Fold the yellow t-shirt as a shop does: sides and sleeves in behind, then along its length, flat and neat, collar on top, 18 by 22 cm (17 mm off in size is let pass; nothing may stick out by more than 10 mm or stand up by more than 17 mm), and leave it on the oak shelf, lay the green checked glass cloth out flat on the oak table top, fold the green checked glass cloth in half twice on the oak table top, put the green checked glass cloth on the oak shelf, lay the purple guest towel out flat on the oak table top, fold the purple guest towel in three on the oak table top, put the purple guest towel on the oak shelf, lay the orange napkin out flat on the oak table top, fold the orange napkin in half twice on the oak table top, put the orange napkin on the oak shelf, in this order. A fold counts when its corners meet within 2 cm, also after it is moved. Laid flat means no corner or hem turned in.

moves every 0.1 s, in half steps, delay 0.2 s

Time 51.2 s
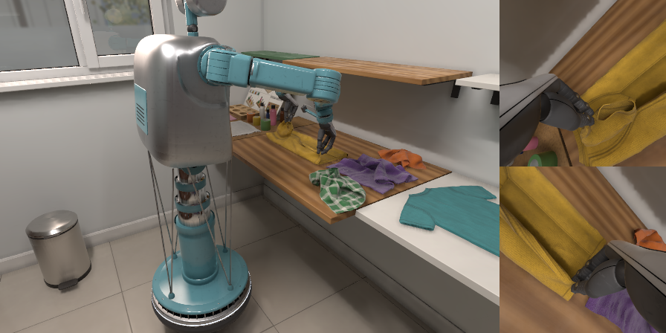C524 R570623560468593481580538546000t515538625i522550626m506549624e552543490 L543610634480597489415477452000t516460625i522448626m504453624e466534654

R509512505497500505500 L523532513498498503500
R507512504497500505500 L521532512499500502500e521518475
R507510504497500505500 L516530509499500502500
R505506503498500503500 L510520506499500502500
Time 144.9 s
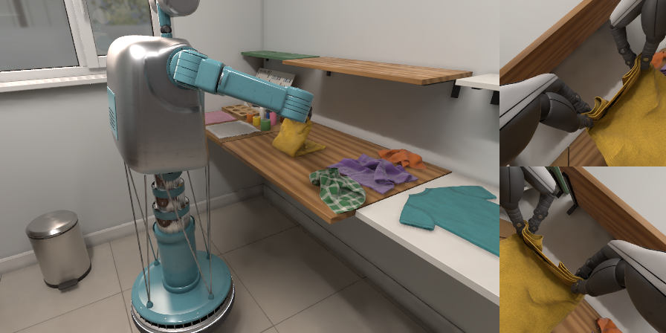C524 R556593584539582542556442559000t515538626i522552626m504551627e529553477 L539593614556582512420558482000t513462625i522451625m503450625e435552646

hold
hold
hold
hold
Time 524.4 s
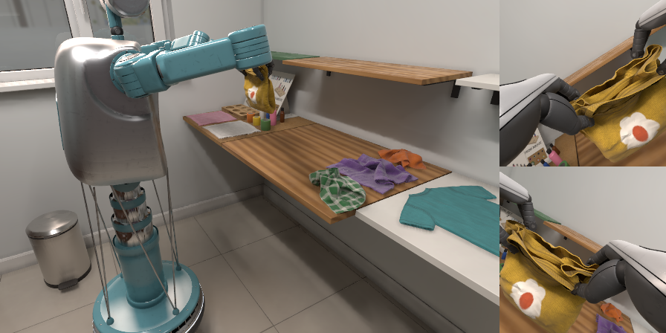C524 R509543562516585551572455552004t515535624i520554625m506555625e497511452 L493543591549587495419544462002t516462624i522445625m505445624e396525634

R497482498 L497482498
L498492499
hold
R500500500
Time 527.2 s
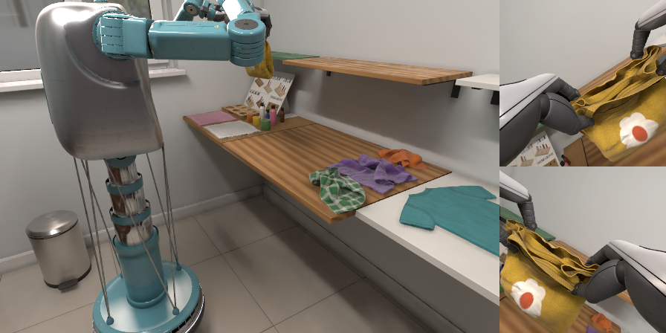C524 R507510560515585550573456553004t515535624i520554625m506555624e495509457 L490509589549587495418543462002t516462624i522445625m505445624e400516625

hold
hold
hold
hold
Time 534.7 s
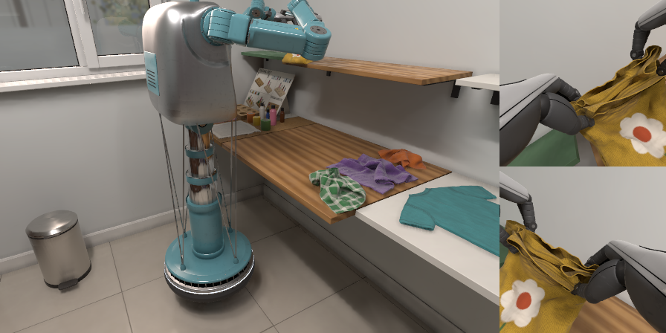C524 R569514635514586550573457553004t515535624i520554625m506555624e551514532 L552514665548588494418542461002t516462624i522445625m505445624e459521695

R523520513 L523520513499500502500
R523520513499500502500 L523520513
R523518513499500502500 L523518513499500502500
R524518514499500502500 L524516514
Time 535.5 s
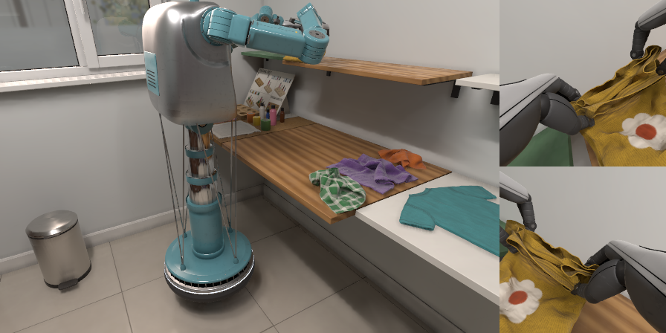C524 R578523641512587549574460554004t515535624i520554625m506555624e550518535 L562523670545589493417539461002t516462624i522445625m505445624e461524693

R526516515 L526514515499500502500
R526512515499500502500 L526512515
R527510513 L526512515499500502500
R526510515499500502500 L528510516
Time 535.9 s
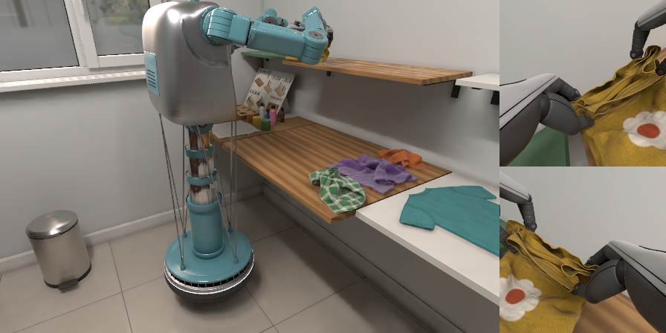C524 R584526644511587548575461554004t515535624i520554625m506555624e550518539 L567526673544589493416538461002t516462624i522445625m505445624e463524691

R528510516e499490518 L527510518499500502500
R528510516 L528508516
R528508516499500502500 L528508516
R528510516 L528510516499500502500
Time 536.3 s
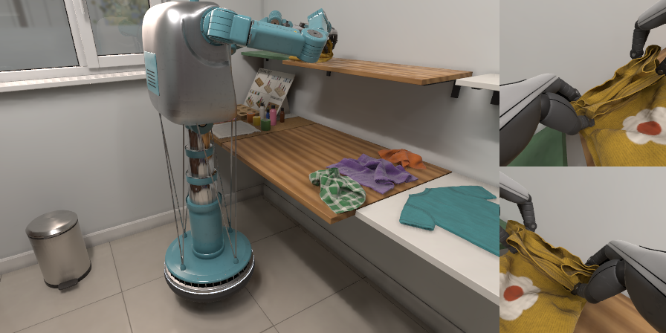C524 R590528647510588547575463554004t515535624i520554625m506555624e549517543 L573528676543590492416537461002t516462624i522445625m505445624e466523689

R526510515 L526510515
R524510514 L523510516
R521508512499500502500 L521506512500498500500
R515504506 L514504508
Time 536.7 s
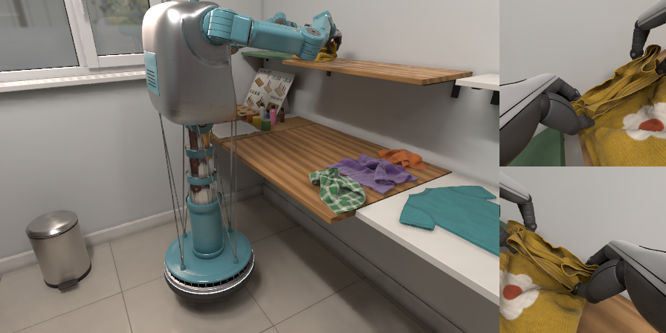C524 R595530650509588547575463555004t515535624i520554625m506555624e549516547 L579530679542590491415536461002t516462624i522445625m505445624e469521686

R509502505 L509504505
hold
hold
L500500500
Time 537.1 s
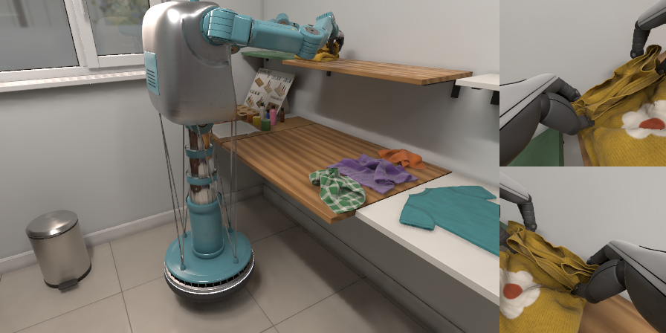C524 R598531652508588546576464555004t515535624i520554625m506555624e548515551 L581531681542590492416535460002t516462624i522445625m505445624e472520684

hold
L500500500499500502500
hold
Rt505535483i500481490m499490495 Lt504466483i497519491m500509496
Rt503518493i501494496m498500498 L502500501t502484492i498506496m499500498
R503500502t501497499i501509500m498510500 L503500502t500505499i498491500m499490500
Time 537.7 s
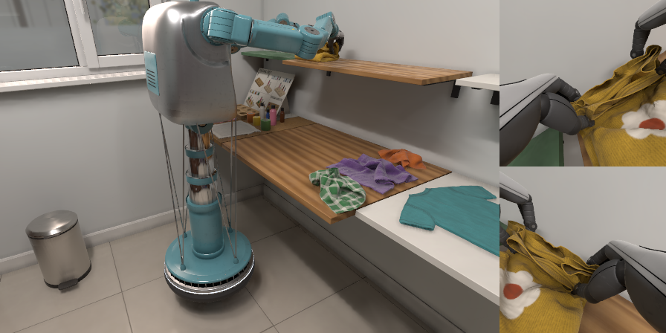C524 R598531652508588546576464555004t515535624i520554625m506555624e548515551 L581531681541591491415535460002t516462624i522445625m505445624e472520684

R505500503499500502500t500489500i501514501m499513501 L505500503t499513500i498486501m499487501
R505498503t500486501i500514501m500512501 L505498503499502502500t499516501i499486501m500488501
R507498504499500502500t500488501m500507501 L505498503m500494501
R507498504t500496500i500502500m500502500 L507496504499500502500t500504500i500498500
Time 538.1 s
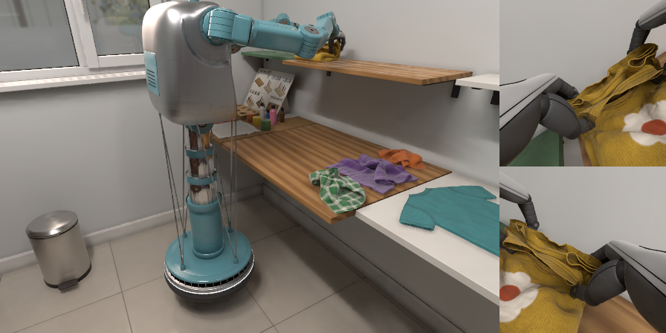C524 R599531652507588546576465555020t515530624i521565625m504566625e548515552 L582532682541591491415534460020t515469624i521435625m504434625e472519684

R506498506499500502500 L508498502
R507498504t500501500m500499500 L508498502499500502500m500501500
R507498504499500502500i500499500 L507500504
R507498504 L508498507
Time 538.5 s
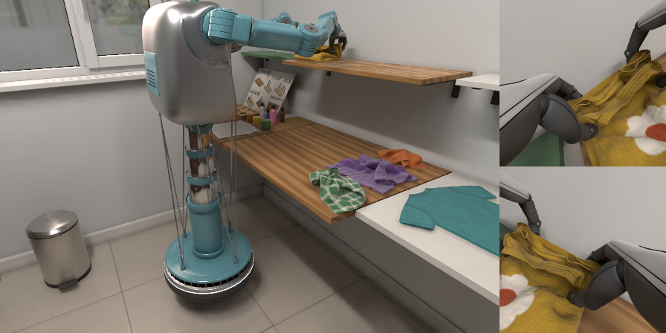C524 R600531653506589545576466555031t515523624i521570625m504570625e547513554 L583531682540591490415533460031t515476624i521430625m504430626e474518682

R509498505 L509498505
R510498506 L510498506
R512498507 L512500507
R514498508501500498500 L514500508
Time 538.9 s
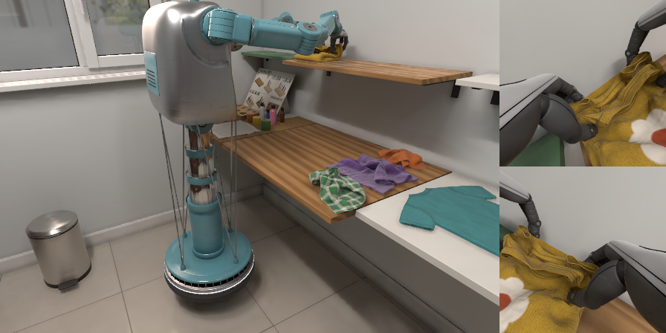C524 R602531654506589545577467555030t515524624i521569625m504569625e547512556 L585531683539591490414533460030t515476624i521430625m504431625e475516681

R514498508 L514498508501500498500t500498500i500502500m500501500
R514498508501500498500 L512498507t501494499i500504499m500503499
R513500510502500497500 L512500507501500498500t501492499i500506499m500504499
R512500507 L512500507501500498500t500494499i500504499
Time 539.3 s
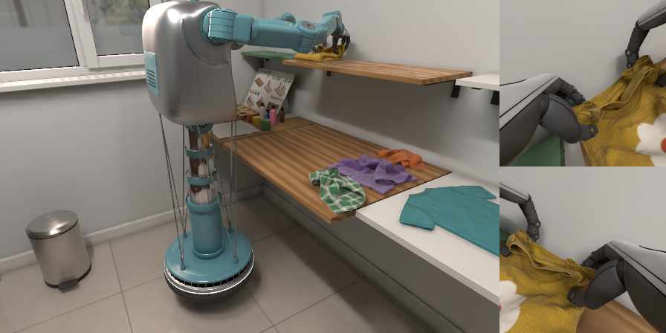C524 R605530656506589545576466555030t515524624i521569625m504569625e546511559 L588530685540591490415533460029t515475624i521431625m504431625e477514679

R512500507 L512498507t500498500i500501500
R509500505 L510498506501498498500t500501500
R505500503501500498500 L507500504t500502501
R503498502 L503500502501500498500t500502501
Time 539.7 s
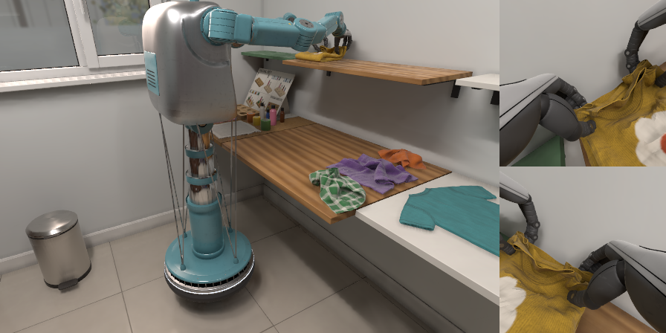C524 R607530657507588546576465555030t515524624i521569625m504569625e544509563 L591530686541591491415534460019t516470623i521436624m504435624e479512677

Lt500502501m500500501
hold
hold
Li500500501m500501500
hold
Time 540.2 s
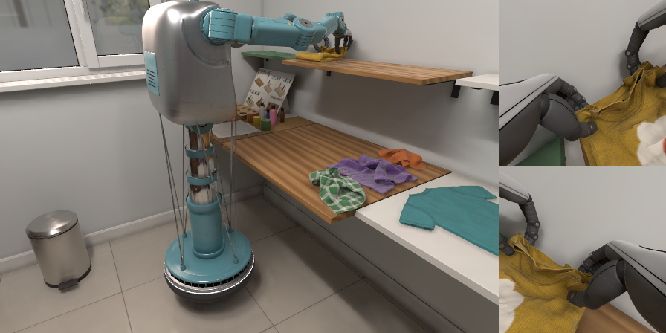C524 R608530658508588547576464555030t515524624i521569625m504569625e544509564 L591530687542590491415535460022t515473624i521435625m504435625e480511676

L498502499
Lt500499500m500501500
Li500501500
hold
Lm500501500
Lt500499500
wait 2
L501498498i500501500
R500496500 L501496498m500501500
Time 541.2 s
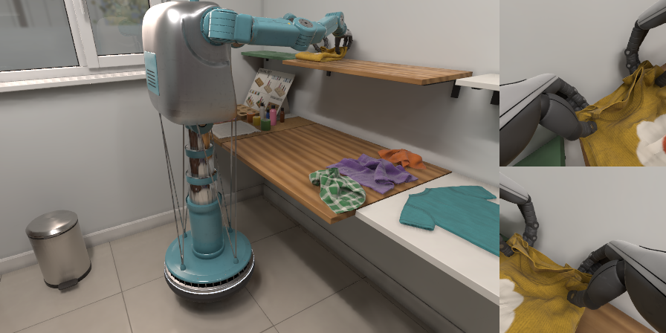C524 R608530658508588546576464555030t515524624i521569625m504569625e544509564 L591530687542591491415535460020t516471624i521436626m504437625e480512676

R502492501 L500492500
R502488501 L501490503
R502486501501500498500 L502486501501500498500t500499500
R502486501 L502484501
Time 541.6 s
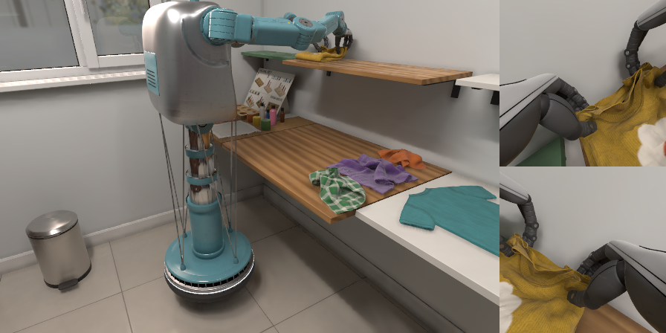C524 R608529658508588547576464555030t515524624i521569625m504569625e544508564 L591529687542591491415535460019t516471624i521437626m504438625e480511676

R502484501 L502482501
R502482501 L502482501i500501500
R502480501 L502478501m500501500
R500478500 L500478500
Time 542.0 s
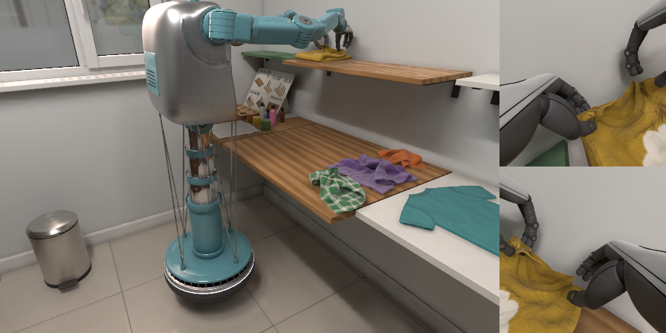C524 R609526658509588547575463554030t515524624i521569625m504569625e544507565 L592526687542590492416536460018t516471624i521437626m504438625e480509676

R498476499 L498476499t499499500
R497476498499500502500 L497476498t499504500i500494500m500494500
R493474496498500503500 L493476496498500503500t500505500i500493500m500492500
R490474494497500505500 L491476495497500505500t500505500
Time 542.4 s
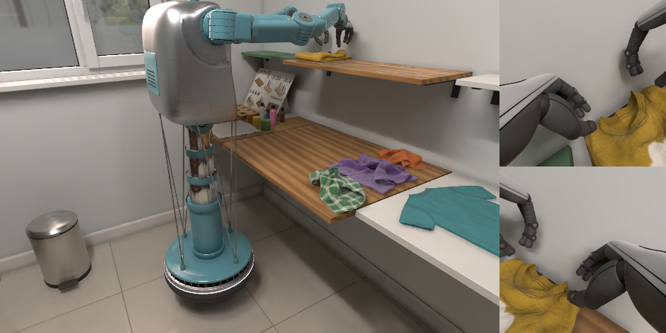C524 R609521658509588547575463555030t515524624i521569625m504569625e544504565 L592521687542590492416536460017t515470624i521438626m504438625e481507675

R484476491496500507500 L484474491496500507500
R479476488495500509500 L479476488494500510500
R476476486493500512500 L473476487493500512500e493480512
R472476484492500514500 L472476484493500512500
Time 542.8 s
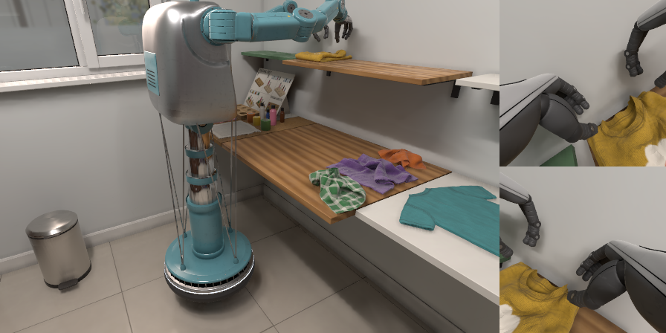C524 R606516656505589545577468555030t515524624i521569625m504569625e544501565 L589516685538592489414531459029t515475624i521431626m504431625e481504676

R474478485493500512500 L474478485493500512500
R479482488494500510500 L479482488494500510500
R486488492496500507500 L486488492496500507500
R491494495498500503500 L493494496497500505500
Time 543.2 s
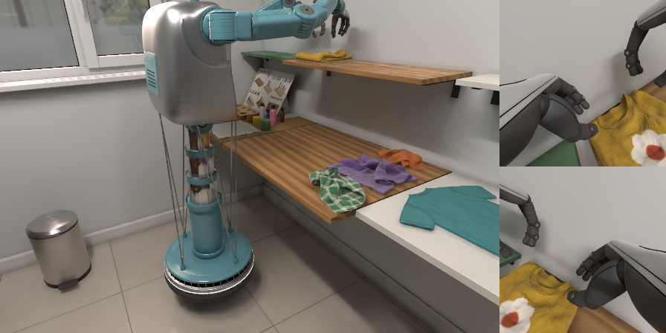C524 R600511653497592540579478557030t515524624i521569625m504569625e545498562 L583511682530594485412522458029t515475624i521431626m504431625e480500678

L497498498
hold
R500500500 L500500500
hold
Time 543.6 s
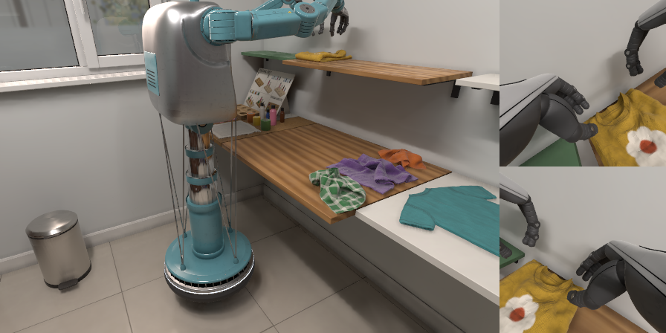C524 R598510652495592539580481557030t515524624i521569625m504569625e545497562 L581510681527595483411518458029t515475624i521431626m504431625e480498677

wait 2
R497500498e504496493 L497502498
R493502496 L493502496
R487506490499500502500 L486506492
R478510485 L477510487499500502500
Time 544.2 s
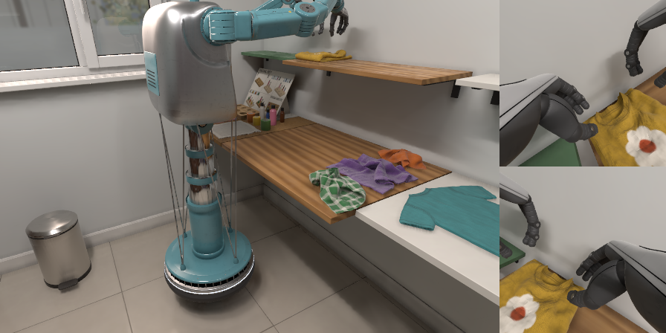C524 R598510652495592539580481557030t515524624i521569625m504569625e546497561 L581510681528595483411518458029t515475624i521431626m504431625e480499678

R471512481499500502500 L470514483
R469514478499500502500 L467514481499500502500
R467516477 L465514480
R466516478499500502500 L464514479498500503500
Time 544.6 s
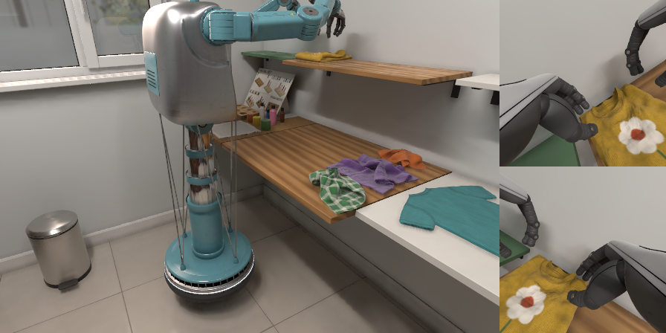C524 R593512649494592538580482557030t515524624i521569625m504569625e548500556 L576512678527595483411518457029t515475624i521431626m504431625e477503682

R465514477498500503500 L465514480
R466514478 L467514481
R472512480 L470512480499502502500
R475510483499498502500 L474510485
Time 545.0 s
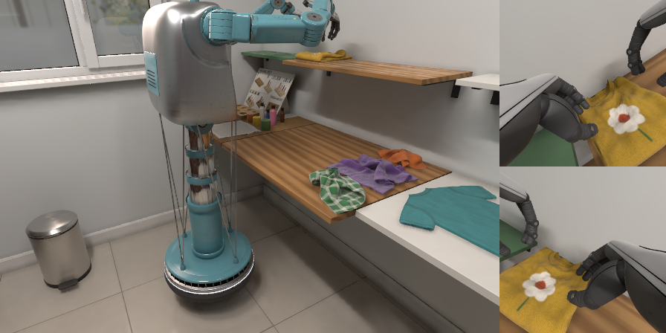C524 R585515644493592537581483557030t515524624i521569625m504569625e550504548 L568515673526595482411516457029t515475624i521431626m504431625e472509686

R481506489 L483508490e490502510
R490504494499500502500 L490506494499500502500
hold
hold
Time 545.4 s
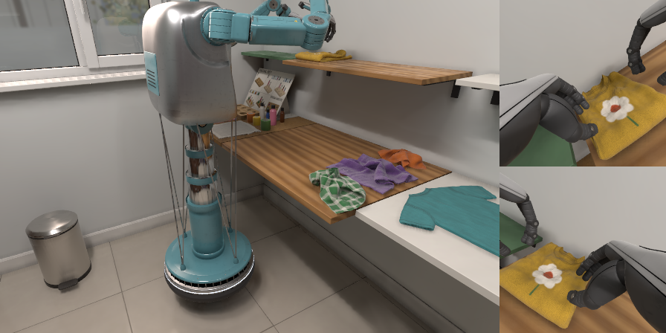C524 R581517640492593537580484557030t515524624i521569625m504569625e551507543 L563517671525595482411516458029t515475624i521431626m504431625e469512689

hold
R500500500
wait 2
R500502500 L500502500502500501500
R500504500497498498500 L500504500502502504500
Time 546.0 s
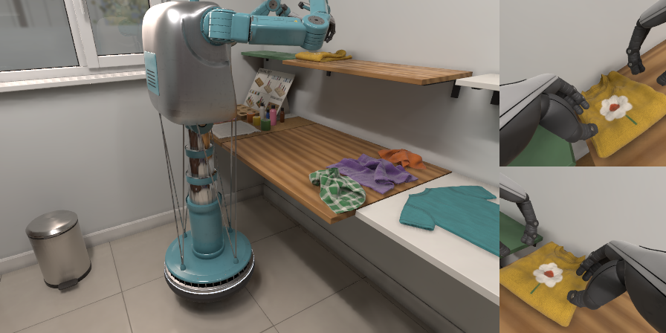C524 R580517640492593537580484557030t515524624i521569625m504569625e551507543 L563517670525595482411515458029t515475624i521431626m504431625e469512689

R501508503492496498500 L503508499504504505500
R500512504489494496500 L503512499506508506500
R500516504485492494500 L504516498509510508500
R501518503482490492500 L504518498511510509500
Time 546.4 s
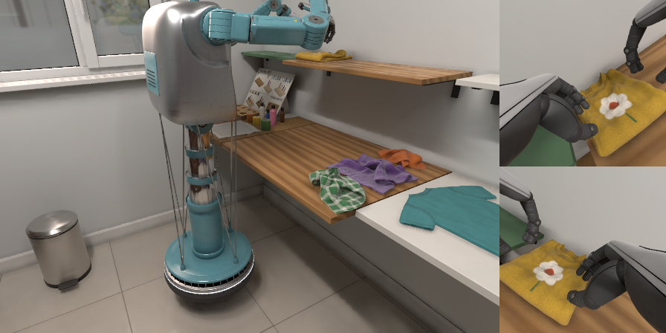C524 R581518640492594533579485559030t515524624i521569625m504569625e551506544 L563518670522596483409514460029t515475624i521431626m504431625e469511689

R502518504482490492500 L504520498512510511500
R501520505482492492500 L504520498512510511500
R500520504482492492500e497484517 L505520499513512510500
R500518504483490493500 L505520499511512509500
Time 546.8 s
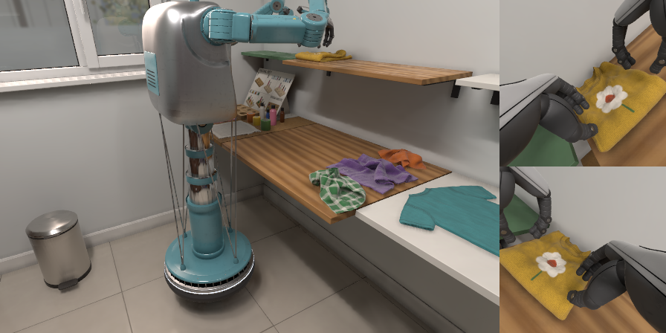C524 R581523641496598520574489566030t515524624i521569625m504569625e550505547 L564523670514599490406510468029t515475624i521431626m504431625e471510687

R500518504483492493500 L504520498510510510500
R500520504485492494500 L502518497509508508500
R500520504487494495500 L501520498508508507500
R500520500492496498500 L502520501506506506500
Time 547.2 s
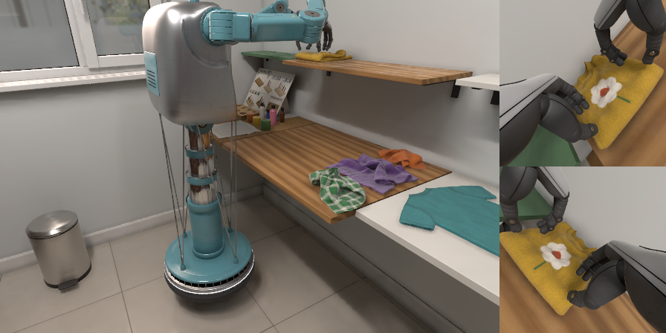C524 R581527641500600508569494572030t515524624i521569625m504569625e549502551 L564527670506600497403505476029t515475624i521431626m504431625e473509685

R499520502496498500500 L503520499502502504500
R500520500 L501520498
R500520500 L498520499
R500520500 L497518501499500502500
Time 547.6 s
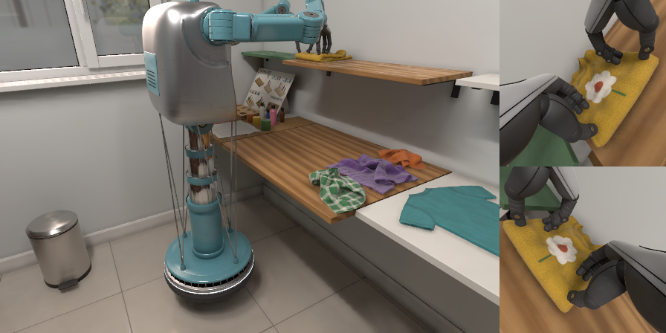C524 R581531641502600502567497574030t515524624i521569625m504569625e549503554 L564531670503600501402503479029t515475624i521431626m504431625e474510684

R500518500497500501500 L500516500
R500514500 L501514498
R500510500 L500512500
R500506500
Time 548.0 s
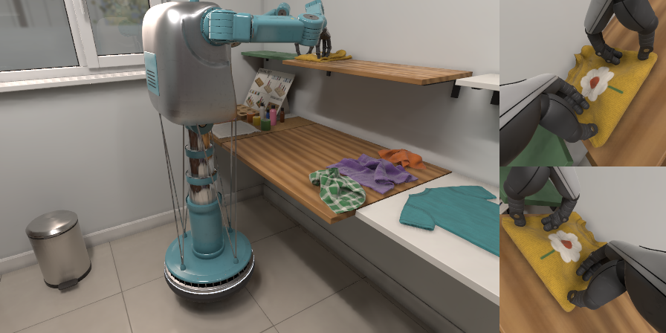C524 R581535641501600501567498574030t515524624i521569625m504569625e549505554 L564535670502600500402502479029t515475624i521431626m504431625e474512684

hold
R500504500
hold
Rt499500500 L500504500
hold
Lt500501500
hold
Li501500500
hold
Rt500500501m500501500
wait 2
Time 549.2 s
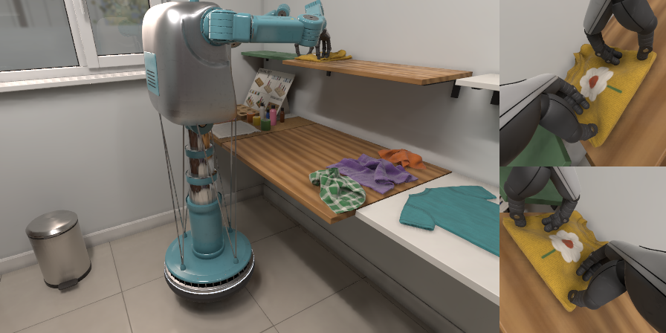C524 R581536641501600501567498574029t515525625i521569625m504569625e548505554 L564536670502600500402502479029t515476624i522431626m504431625e474513684

Rt500499500 Lm500499501
R499504497 L498504499i499499500
R496504495 L495504497
R492504493i500500501 L493504496
R491504492t499498500 L490504494
R489502491m500499500 L489504491
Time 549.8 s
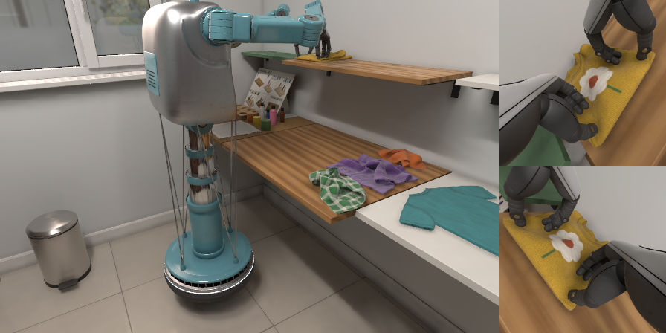C524 R580536641502600501567498574029t515525625i521569625m504570625e549505553 L564536669502600500402502480030t515475624i521430626m504430626e473513684

R489502491i500499500 L489504491i500501500
R489504491t500498500 L489504491t501502501
R489504491i500499499 L489504491m500500499
R491502492 L490504494i501501499
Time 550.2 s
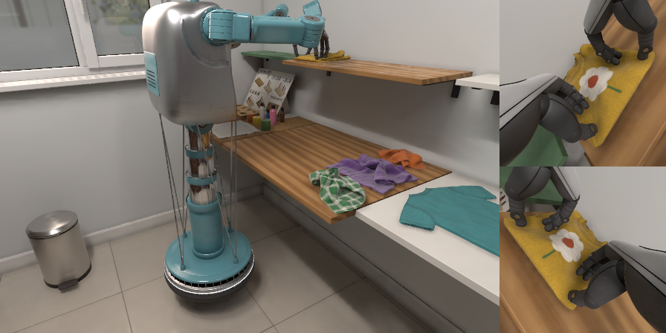C524 R578536639502600501567498574030t515525624i521570626m504570625e549506551 L561536668502600500402502479029t515475624i521430626m504430626e472514685

R494502494 L493504496
hold
Rm500499501 L498504499
hold
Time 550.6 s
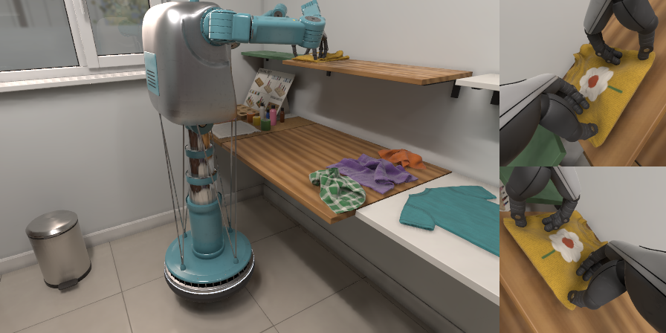C524 R576536638502600501567498574030t515524624i521569625m504569625e550506549 L560536666502600500402502480029t515475625i522431625m504431625e472514686

Lt500502500m499500501
Li499500501
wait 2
Rm500500499 L500502500t501503500
R500498500i499500500 L499498502m501500500
R500492500 L498492503500500500500i500499500
R500484500503500499500t501499500 L498486503501500498500
R500478500t501500500 L498480503t500501500
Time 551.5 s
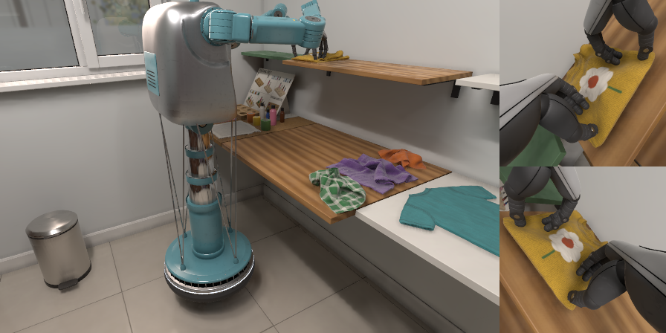C524 R576535638501600501567498574030t515524624i521569625m504569625e550506549 L560535666502600500402502480030t515476624i521431626m504431625e472514686

R502476501504500498500t500501500i501500500 L500476504501500498500t499499500
R502474504 L501474505500500496500t499498500
R504474505502500497500 L503474506
R508474507502500497500 L507474508500500496500
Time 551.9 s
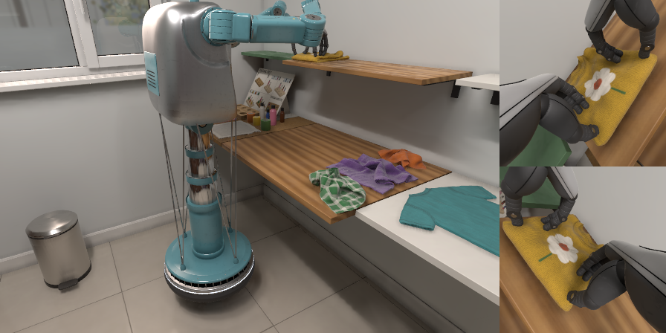C524 R576531638502600503567496574030t515523624i520569625m504569625e550505549 L559532667503600501402503480032t516478624i521430626m504431625e472512686

R511474509504500498500 L513474510500500496500
R517474510505500496500 L519474511501500494500
R523476513506500494500 L521474512501500494500
R524476514506500494500 L523476513502500492500e506478497
